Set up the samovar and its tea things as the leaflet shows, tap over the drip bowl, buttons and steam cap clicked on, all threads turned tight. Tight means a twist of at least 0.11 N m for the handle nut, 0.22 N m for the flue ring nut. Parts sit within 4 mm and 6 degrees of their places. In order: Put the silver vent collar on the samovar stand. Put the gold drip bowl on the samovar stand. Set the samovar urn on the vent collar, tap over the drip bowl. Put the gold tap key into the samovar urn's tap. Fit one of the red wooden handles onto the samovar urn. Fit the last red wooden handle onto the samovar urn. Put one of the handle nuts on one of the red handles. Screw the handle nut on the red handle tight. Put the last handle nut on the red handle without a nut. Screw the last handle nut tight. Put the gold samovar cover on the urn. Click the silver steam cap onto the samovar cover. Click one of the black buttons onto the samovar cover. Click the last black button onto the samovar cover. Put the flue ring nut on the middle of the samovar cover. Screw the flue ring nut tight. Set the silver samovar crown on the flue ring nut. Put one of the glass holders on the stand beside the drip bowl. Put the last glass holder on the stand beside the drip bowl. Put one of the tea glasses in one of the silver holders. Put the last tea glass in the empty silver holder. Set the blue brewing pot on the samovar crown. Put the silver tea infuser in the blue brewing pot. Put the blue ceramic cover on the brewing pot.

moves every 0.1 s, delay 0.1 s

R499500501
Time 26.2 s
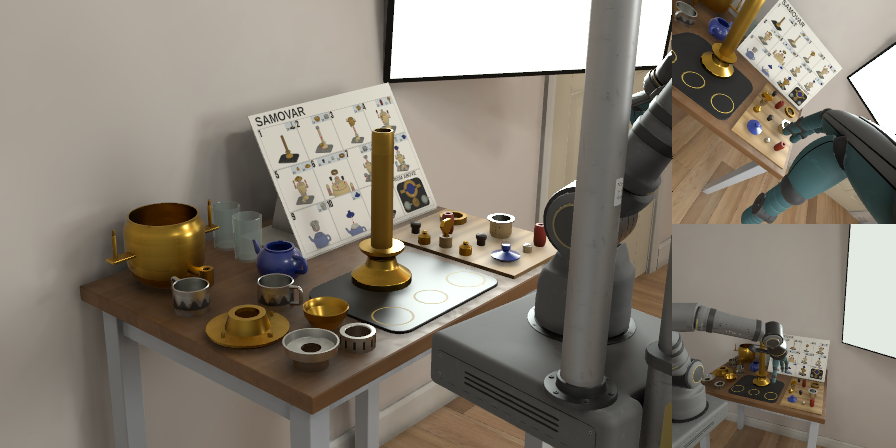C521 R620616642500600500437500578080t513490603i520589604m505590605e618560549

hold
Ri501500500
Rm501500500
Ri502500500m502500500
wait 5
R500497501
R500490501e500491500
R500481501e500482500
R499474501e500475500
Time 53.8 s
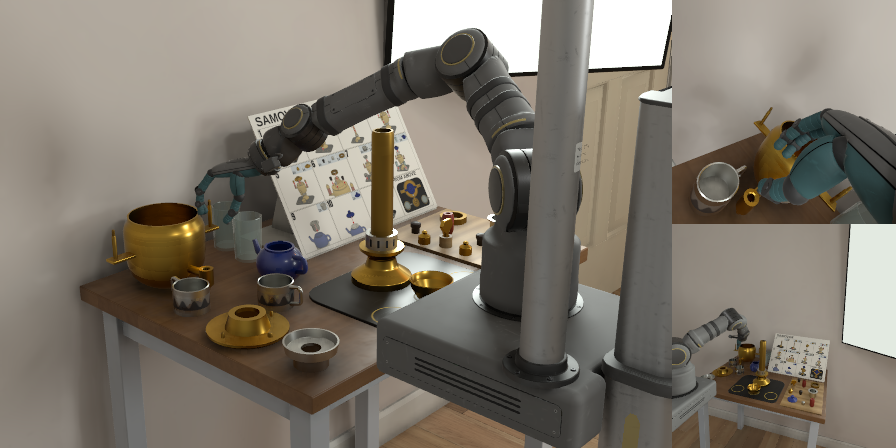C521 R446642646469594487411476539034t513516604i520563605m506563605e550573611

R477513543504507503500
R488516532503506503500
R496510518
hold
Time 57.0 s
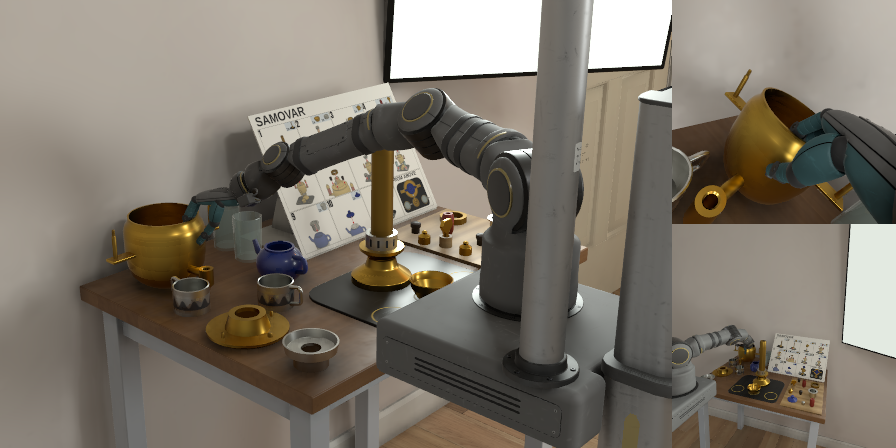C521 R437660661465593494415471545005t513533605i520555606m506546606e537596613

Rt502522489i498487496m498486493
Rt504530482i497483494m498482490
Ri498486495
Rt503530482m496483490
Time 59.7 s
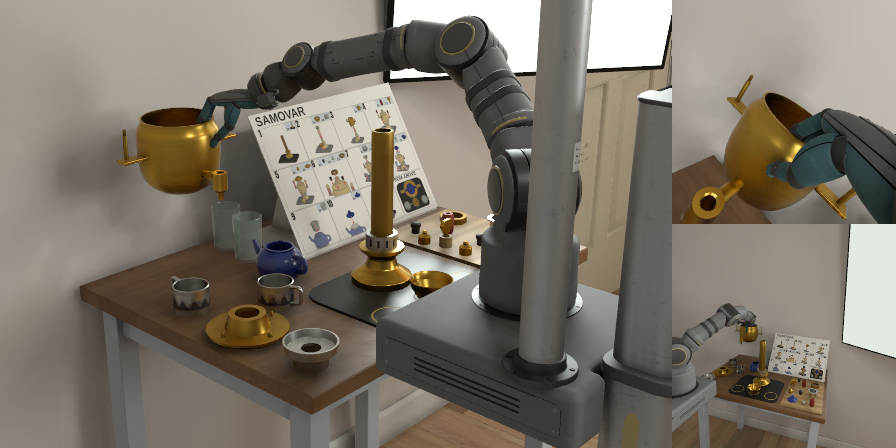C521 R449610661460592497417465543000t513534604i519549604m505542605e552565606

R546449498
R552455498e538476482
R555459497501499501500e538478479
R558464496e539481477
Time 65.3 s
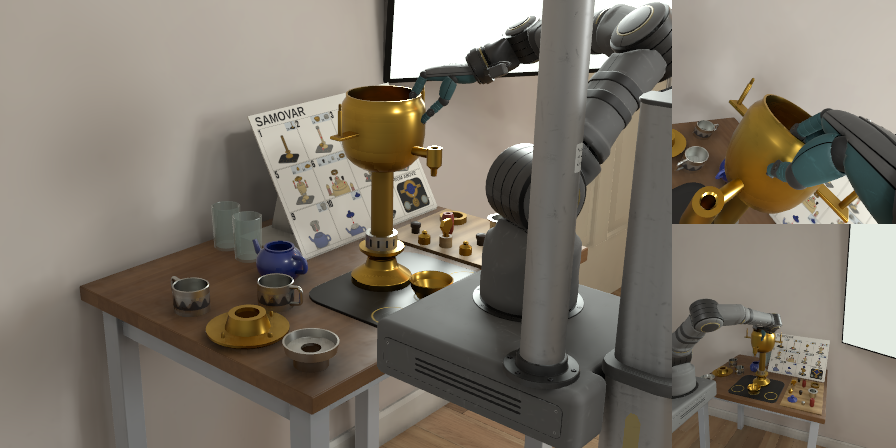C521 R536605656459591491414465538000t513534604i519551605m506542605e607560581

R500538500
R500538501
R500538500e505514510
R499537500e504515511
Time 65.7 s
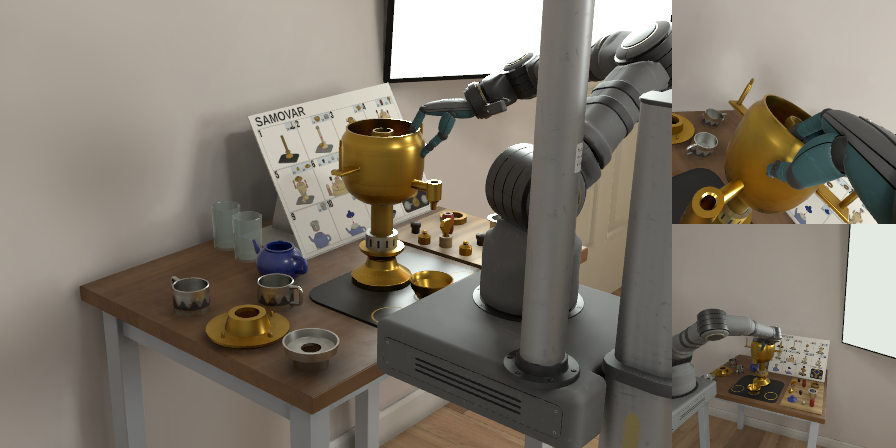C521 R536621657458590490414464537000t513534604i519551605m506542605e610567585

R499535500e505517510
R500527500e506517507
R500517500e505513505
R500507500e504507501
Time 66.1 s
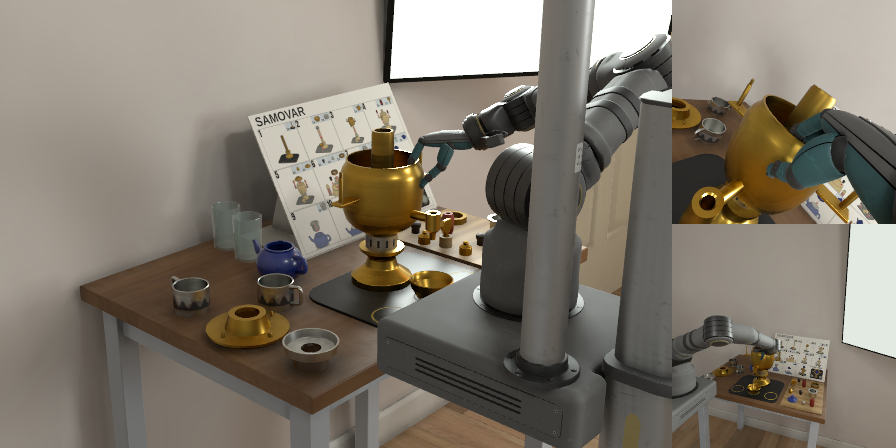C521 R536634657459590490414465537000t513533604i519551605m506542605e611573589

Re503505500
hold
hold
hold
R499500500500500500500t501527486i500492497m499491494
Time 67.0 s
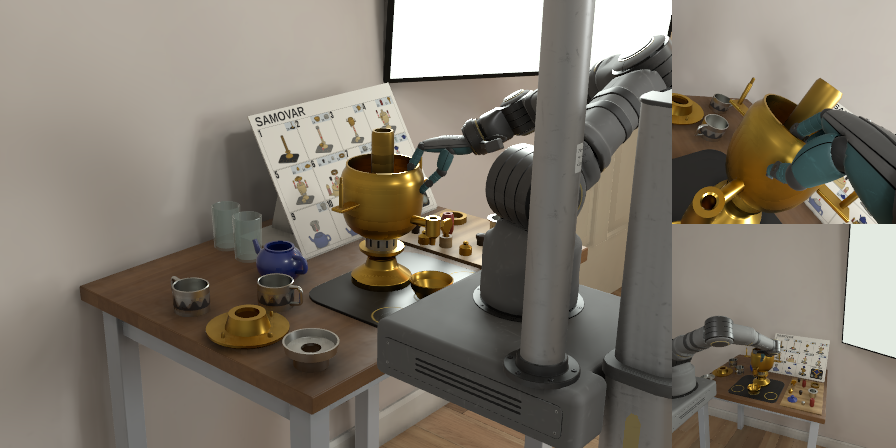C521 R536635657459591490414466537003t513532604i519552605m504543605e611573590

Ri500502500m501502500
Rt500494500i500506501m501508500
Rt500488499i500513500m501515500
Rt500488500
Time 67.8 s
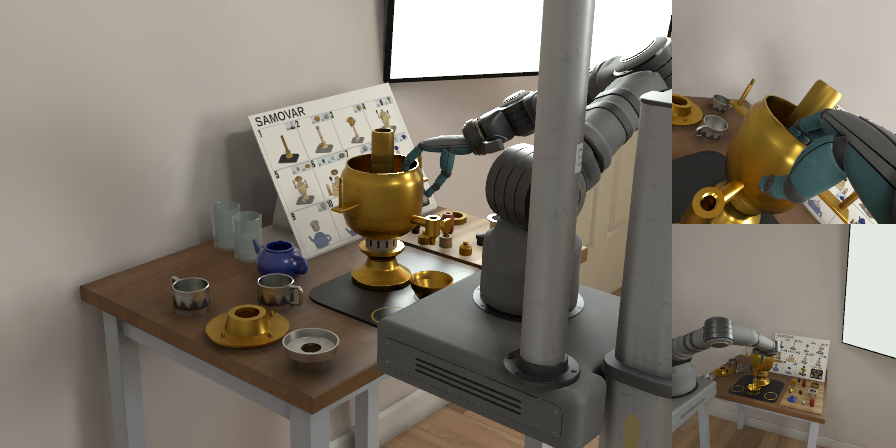C521 R536635656459591491414465537030t513519604i519565605m506559605e611573589

R500487501
R500473501i500498500
R504461500500502499500
R511459502501504498500t500502500i500498500m500498500
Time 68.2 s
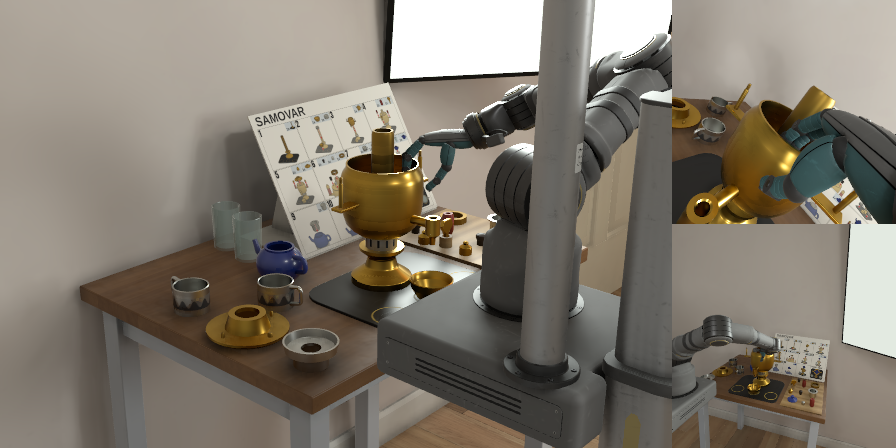C521 R536629657459591491414465537028t513519604i520560605m506560605e610569587

R524475510502507496500t501507499i500497500m499497499
R535497520503508495500t500502500i500499500m500498500
R538518529503509495500t501508498i500496499m500496499
R535529534503509495500t500498500i500500501m500500501
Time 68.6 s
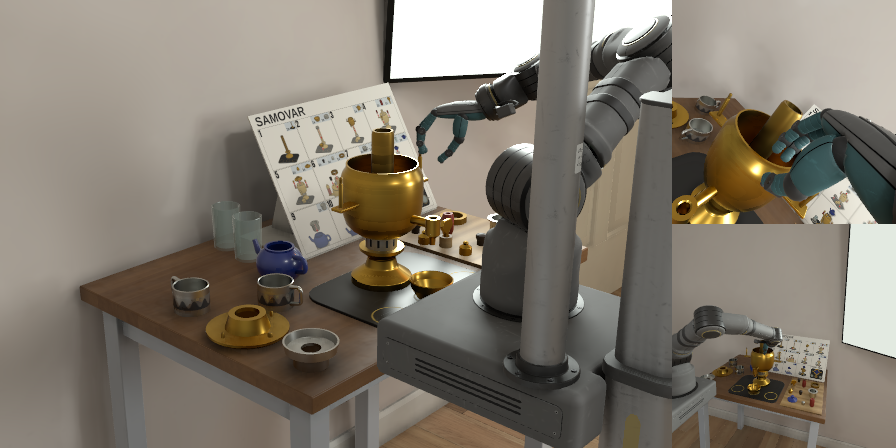C521 R544621660462593496415467542022t513523604i520558605m505557605e610565583

R527536537503509495500i500500501
R521538538503509495500i500501500
R515540539503509495500m500501500
R512541541503509494500
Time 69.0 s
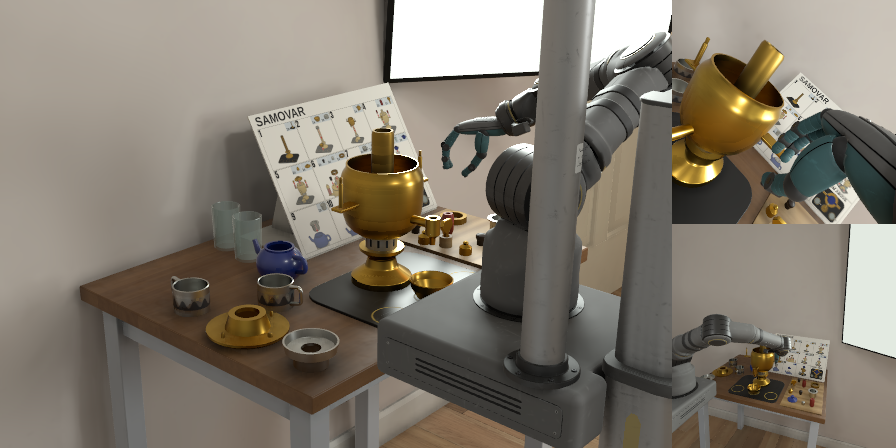C521 R555633673467594503419470550022t513522604i520557606m505557605e611572589

R507542542503509494500
R502542543503509494500
R495540543503509494500
R490538542502509494500
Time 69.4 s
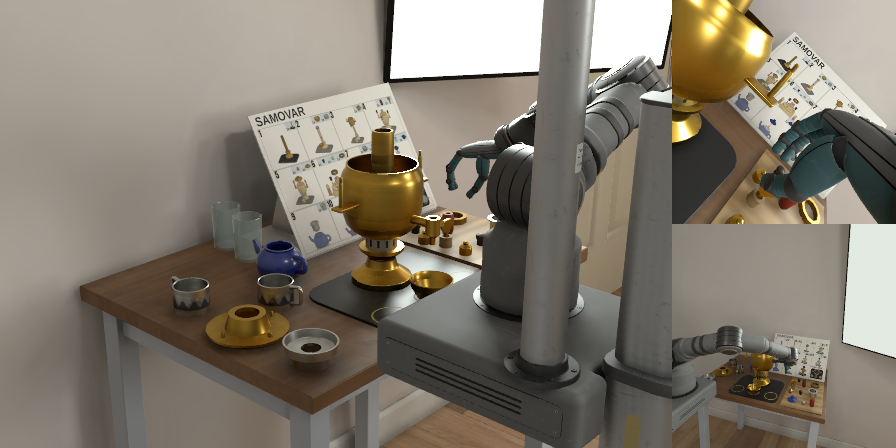C521 R559650691475596510423474559023t513521604i520557605m505558605e605585603

R486533536502509494500
R484527529502508494500
R488516517502506496500
hold
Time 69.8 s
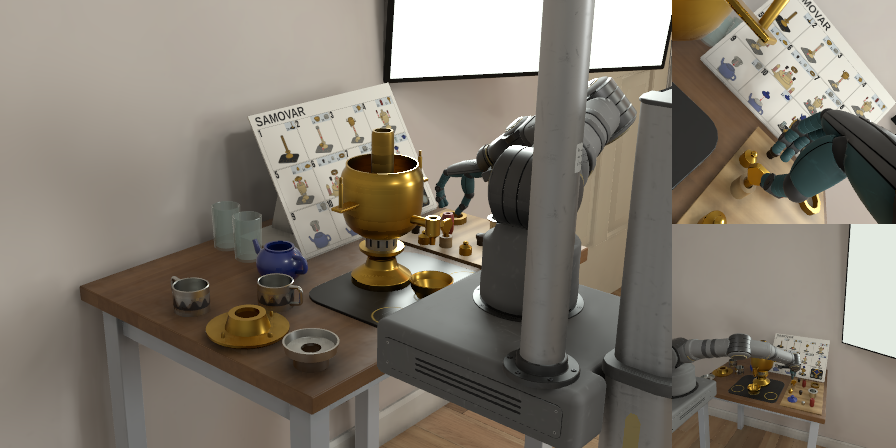C521 R555662703483598513428478566023t513521604i520557605m505558605e596593611

hold
hold
R499507500
R499514500500499499500
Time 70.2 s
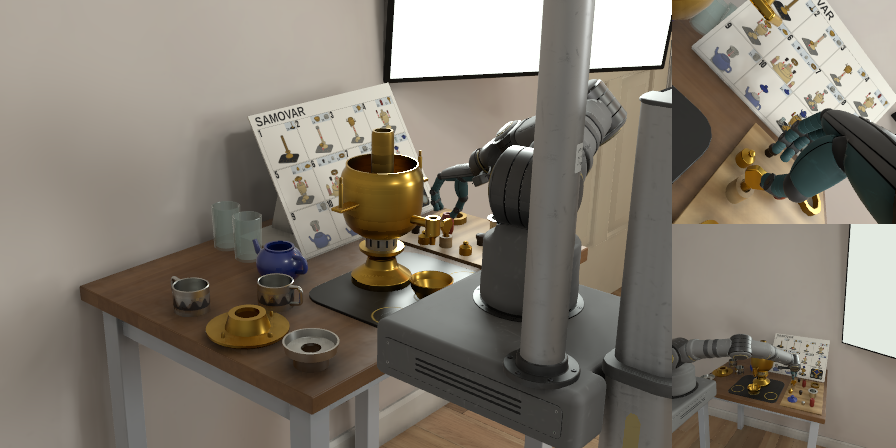C521 R554663704484598515429478567023t513521604i520557605m505558605e596593611

R499517500
R499514500
R499508500
R499504500
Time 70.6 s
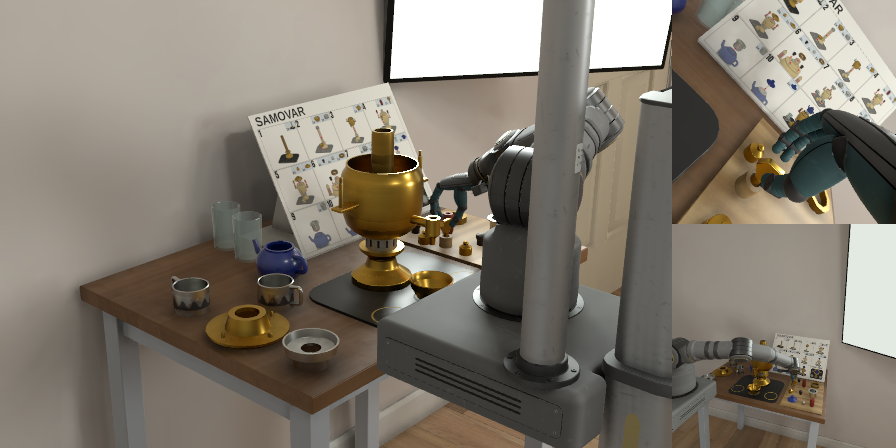C521 R554668704485598514428479567023t513521604i520557605m505558605e595596612

hold
Rt500502500i500499500m500497500
Rt500504500i500496500m500495500
Rm500495500
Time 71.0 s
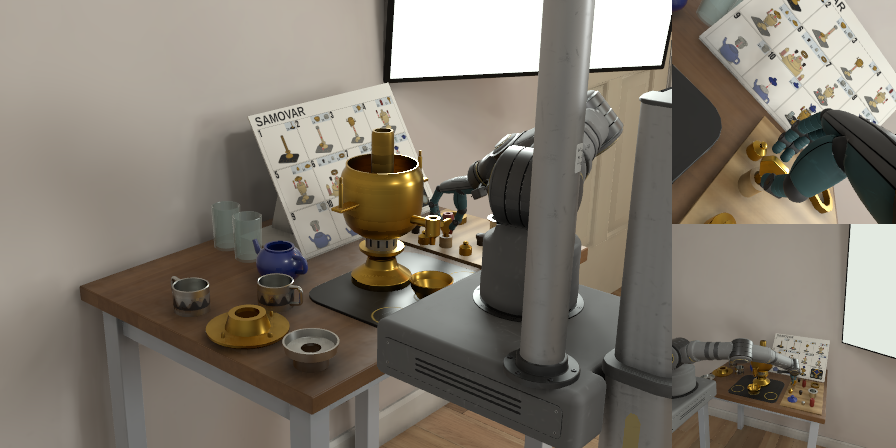C521 R554669704485598514428479567023t513521604i520557605m505557605e595597612

Rt500503501m500495500
Rt500503500i500496500m500495500
Rt500503500m500495500
Rt500505500i500496500m500495500
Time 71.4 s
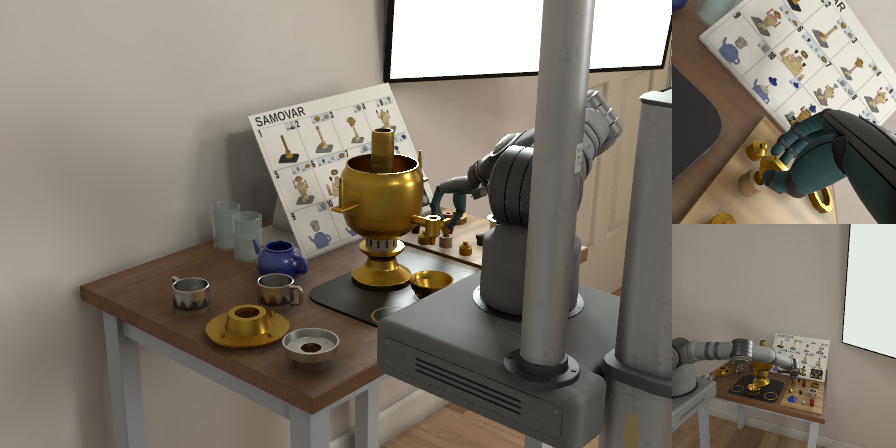C521 R554669704485598514428479567014t513525605i520553605m505551605e595597612

Ri500496500m500495500
Rt499504500i500496500m500495500
Rt499499500i500496500m500499500
Ri500495500
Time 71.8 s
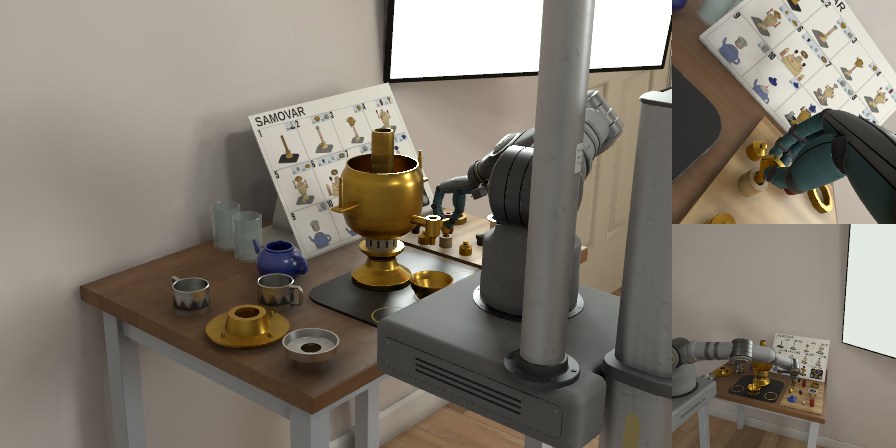C521 R554669704485598514428479567006t513529605i520549605m505546606e595597612

Rt500506498i500499499m500497498
Rt501513496i499498498m499494497
Rt502517494i499497498m499492496
Rt502515495
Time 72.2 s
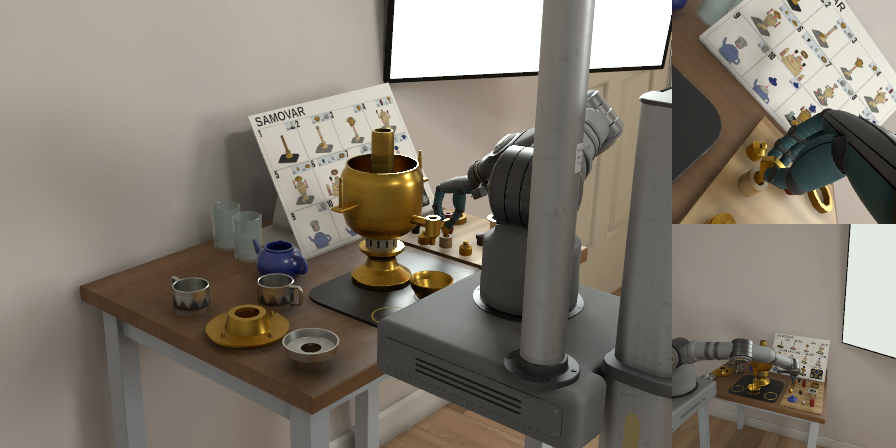C521 R554669704485598514428479567004t513530604i520547605m505546605e595597612

Ri499494498
Rt501513496
hold
hold
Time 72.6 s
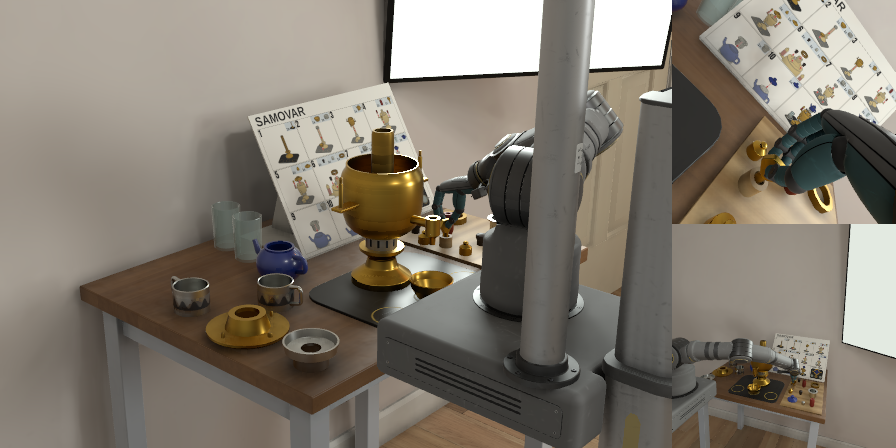C521 R554669704485598514428479567003t513531604i520548605m505546605e595597612

R500486500
R501473498500499500500
R509465485
R517465469500498500500e524460475
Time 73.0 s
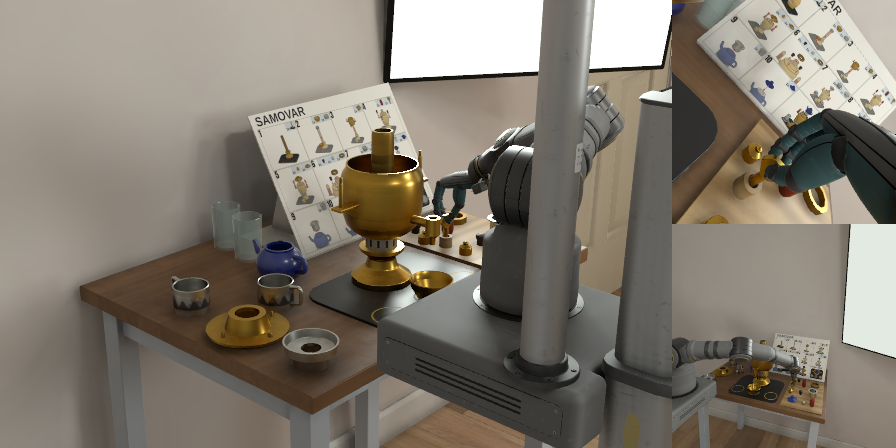C521 R554663704485598514428479566003t513531604i520547605m505545605e597591610

R519466455500498500500
R514467448
R506468446499498499500
R500468445499498499500
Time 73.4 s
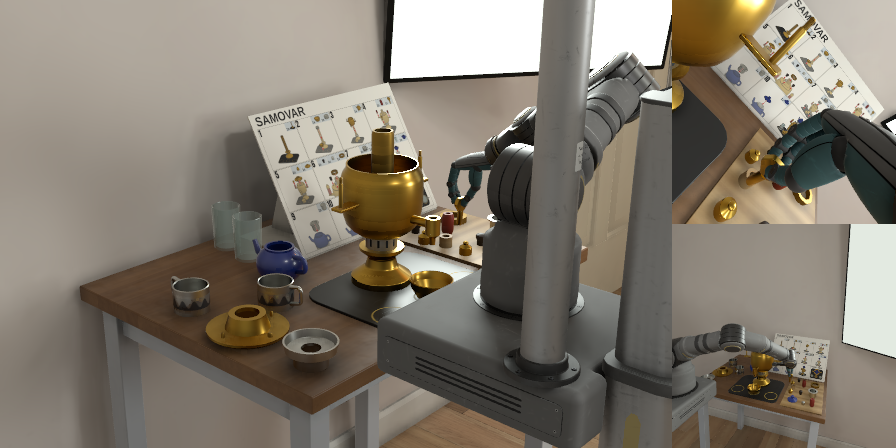C521 R560652690485598515427479565003t513531604i520547605m505545605e605579600

R494468445499497499500
R489468445
R483469446499497500500
R478471448
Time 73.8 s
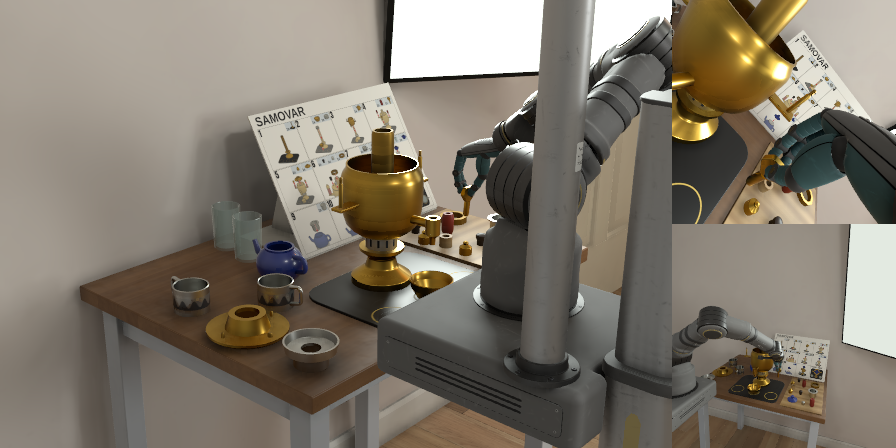C521 R559640670486598514425480563003t513530604i520547605m505545605e609564583

R471474450498498500500
R466479454498498500500
R464489463499497499500
R466498474
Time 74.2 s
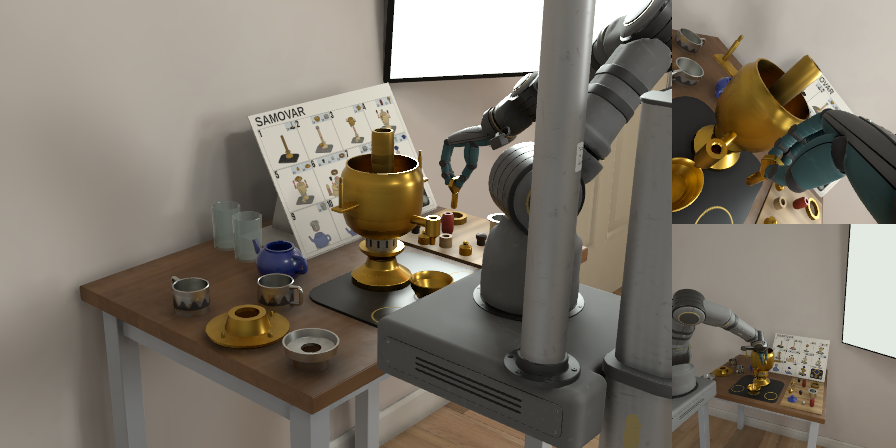C521 R548630650486598513424481562003t513530604i520547605m505545605e604552566

R477502486
hold
R497501499
hold
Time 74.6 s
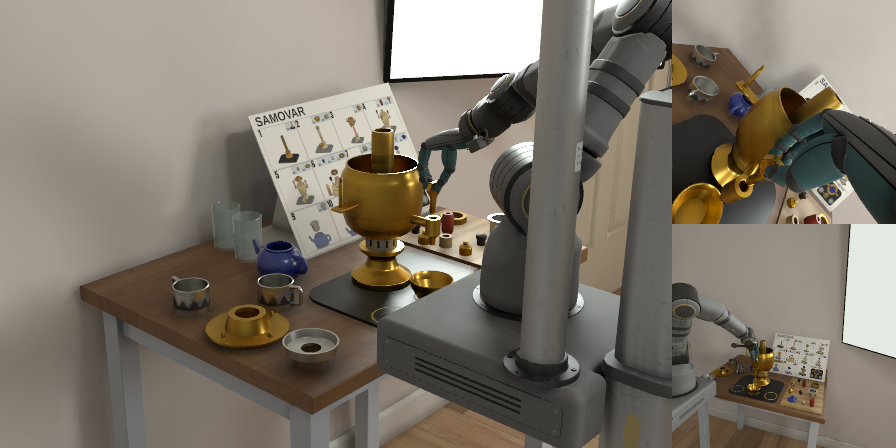C521 R541630644487598513423482560003t513530604i520547605m505545605e602550566

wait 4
R499500501
hold
hold
hold
R500501502498499498500t500513496m500493497
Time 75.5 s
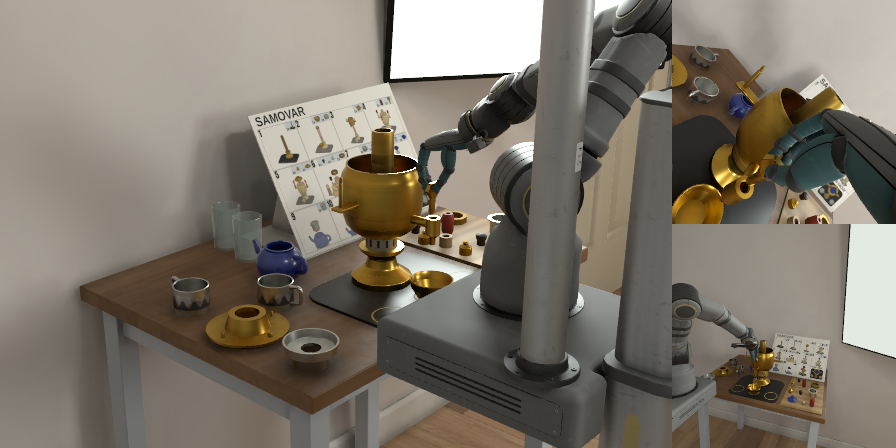C521 R541631644486598513422481560003t513530604i520547605m505545605e602550566

R499502503497499497500
R499502503497499496500
R499503502498500497500
R500506501
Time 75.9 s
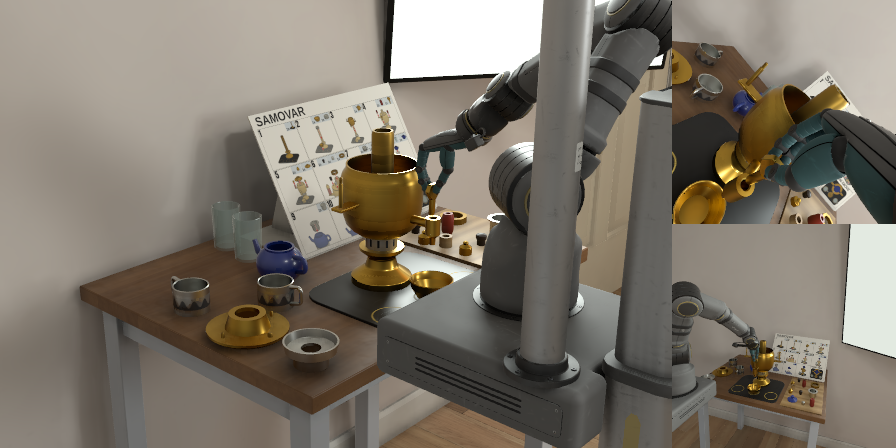C521 R541631645490599509421486560003t513530605i520547605m506546606e599549568

R499511500499500499500
R500514500
R499514500
R499513501
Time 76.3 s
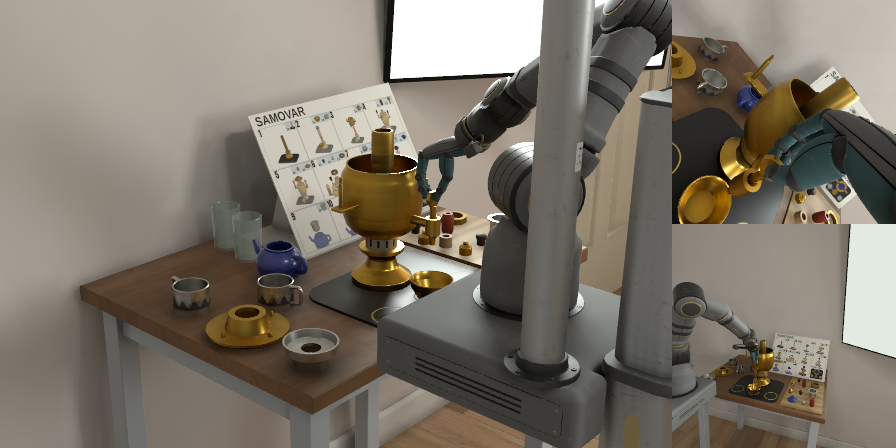C521 R541635645491599508421488560003t513530605i520547605m506546606e599549570

R499512501
R500509501
hold
hold
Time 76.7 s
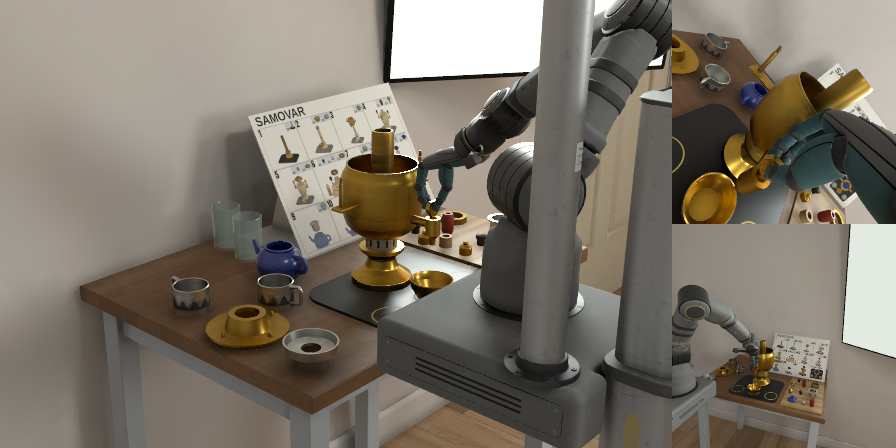C521 R541639645491599508421488560003t513530605i520547605m506545606e601551573

hold
Rt500510496i499496498m499495497
Rt500503499i500499499m500498499
Rt500499500i500501500m500501500
Rt500499500i500501500m500501500
Rt500498500i500502500m500502500
Rt500498500i500503500m500503500
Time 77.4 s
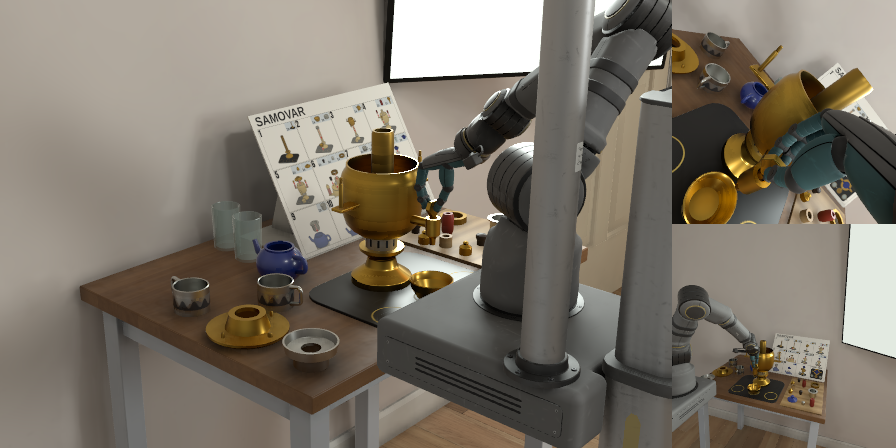C521 R541639645491599509421488560007t513528605i520548605m506547606e601551573

Rt500495500i500506501m500507500
Rt500496500m500507500
Rt500498500i500503501
Ri500501500m500502500
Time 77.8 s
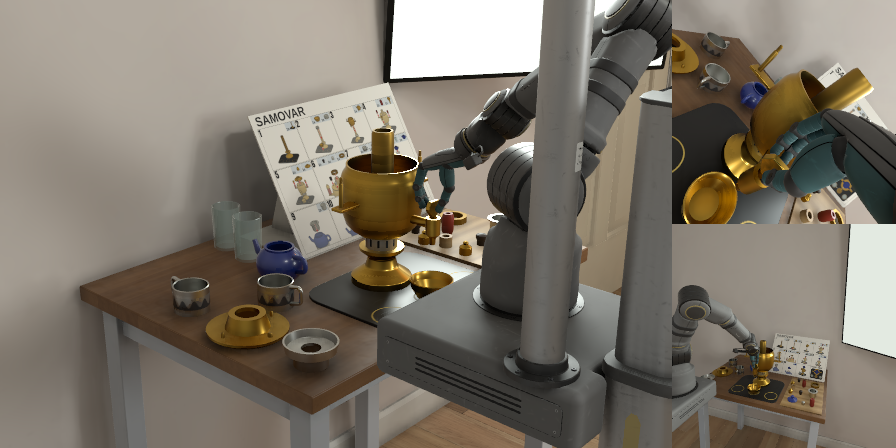C521 R541639645491599509421488560016t513524605i520554605m506553606e601551573

R499498500
R499490501
R502482501
R517484505
R533492509e509504489
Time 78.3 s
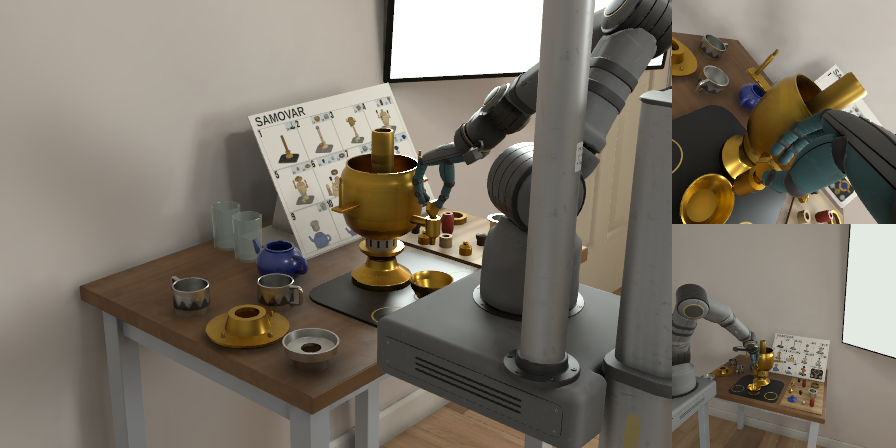C521 R541635645491599509421488560017t513524605i520554605m506554606e600550570

R544498512e515509492
R547500513e515510494
R543500512
R537500510
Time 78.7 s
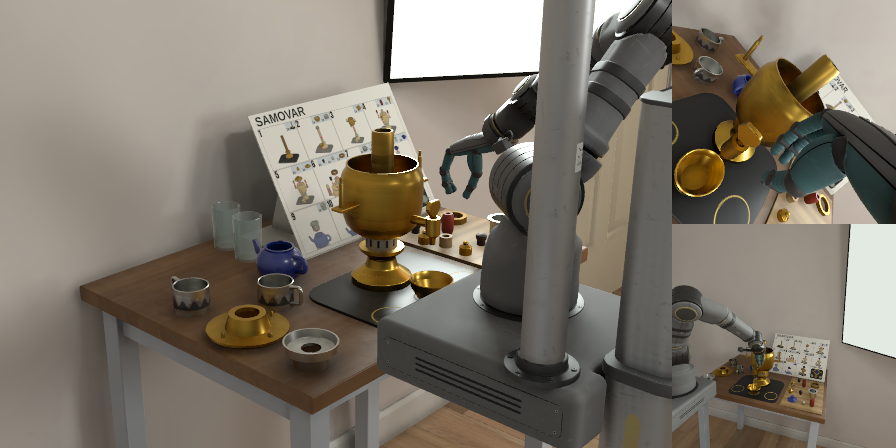C521 R555634649491599509421487560017t513524605i520554605m506554606e604552567

R523500507
hold
hold
hold
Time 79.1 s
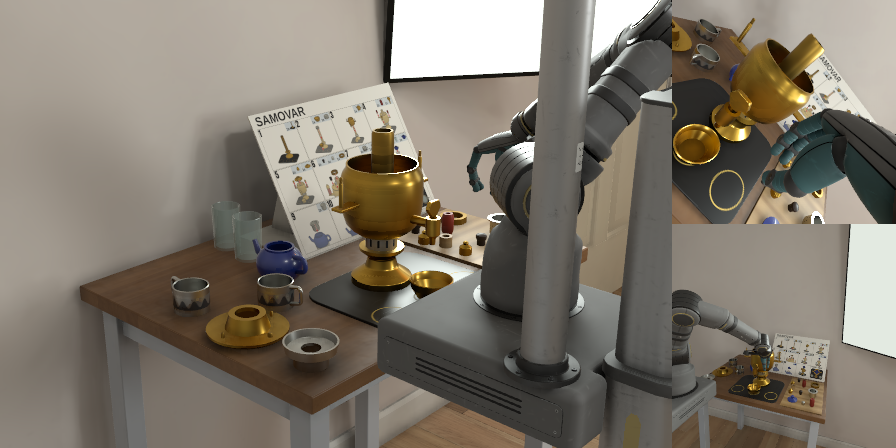C521 R565634651491599508421487560017t513524605i520554605m506554606e608555567

B500499500
B500491500
B500477501
B500462501
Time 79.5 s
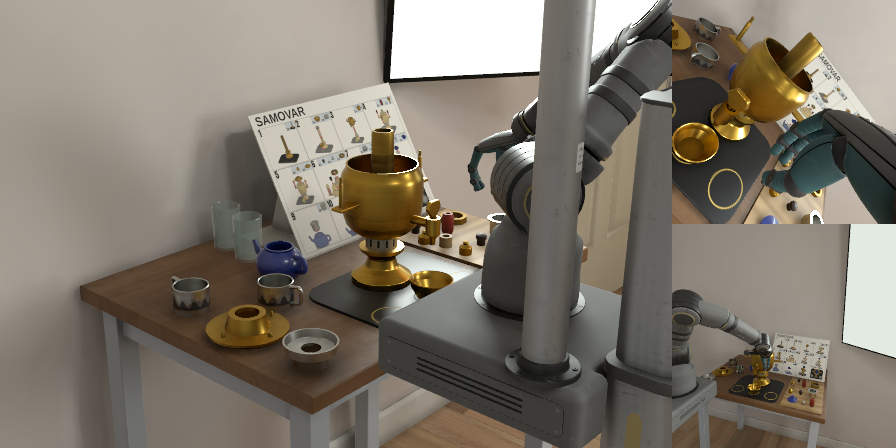C521 R566634653491599509421488560017t513524605i520554605m506554606e608555568

B500451501
B500445501
B500444501
R500500500 B499449501
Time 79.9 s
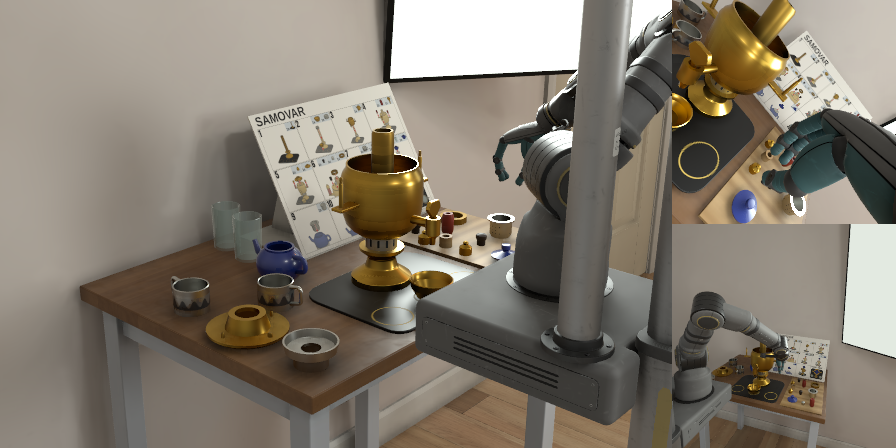C521 R580634668491599509421488560017t513524605i520554605m506554606e621555582

B499459501
B500474500
R497499499500500500500
hold
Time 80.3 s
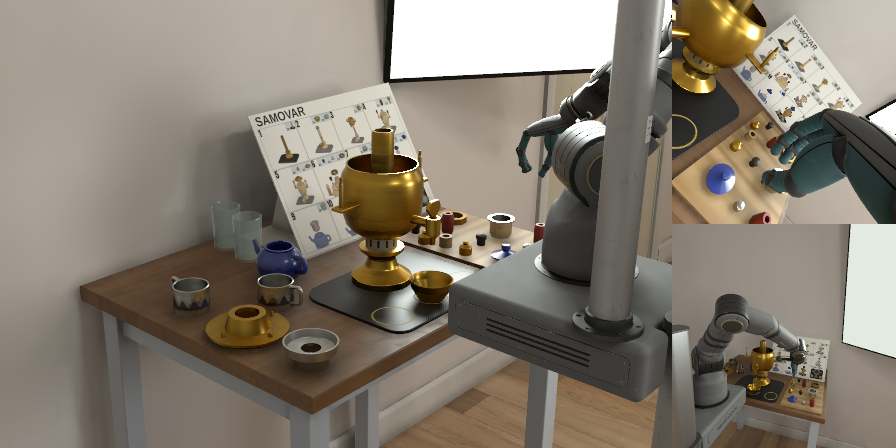C521 R591634679490599508421487560017t513524605i520554605m506554606e634555595

hold
hold
hold
hold
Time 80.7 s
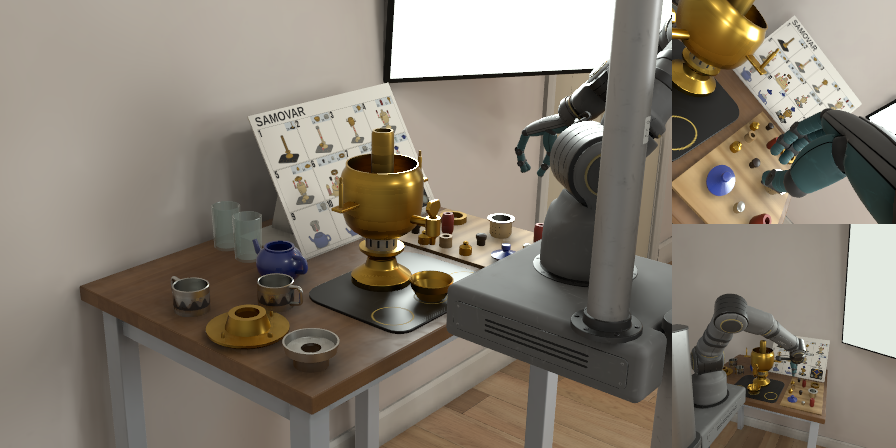C521 R590634679490599508421487560017t513524605i520554605m506554606e634555595

R503507509499501499500
R507515519498501498500t500494500i500506500m500506500
R510526528497502497500t500489500i500511500m500511500
R512534531497502497500
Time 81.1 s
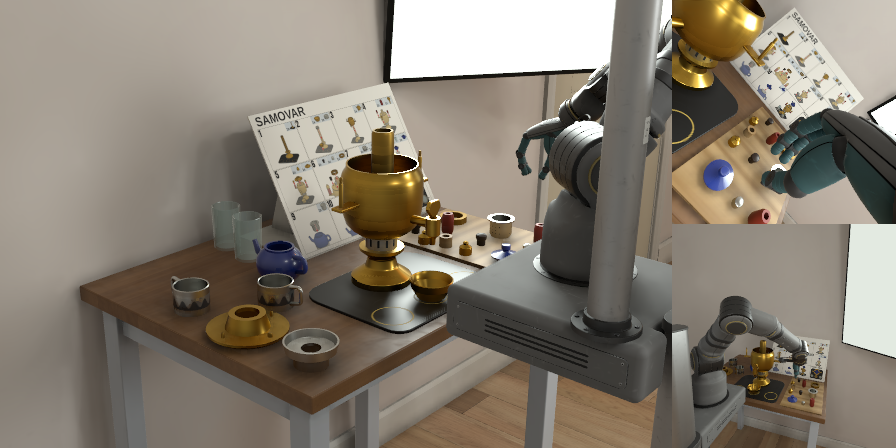C521 R592638683492599507421489561022t513522605i520557605m506557606e634556598

R513540532498502497500
R513543532498502496500
R513543532498502496500
R512541531497503496500
